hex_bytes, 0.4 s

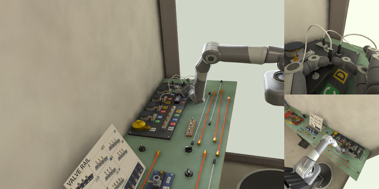R 195 966 1927, -24 16 96, 97 -1 25, 5, tips 0 -18 158, 30 95 176, 0 10 161, -30 95 176. Base. Camera 1019, -6 46 89, 99 12 0

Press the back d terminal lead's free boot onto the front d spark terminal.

81A7FE7FF80D7F67F5F3080076184E8008008008008D987A800800800800800800
